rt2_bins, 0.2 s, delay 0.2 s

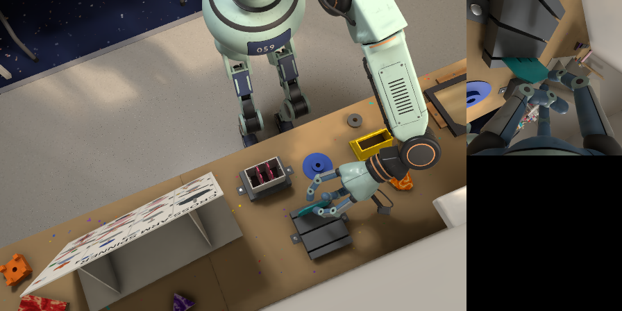R 597 -85 90, 5 -80 -60, 4 -60 80, 26, tips 0 28 103, 14 7 147, -17 9 147. Base. Camera 763 -260 955, -37 3 -93, 31 95 -10

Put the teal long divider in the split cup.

0 128 128 127 128 128 128 209 128 128 128 128 128 128 128 128 128 128 128 128
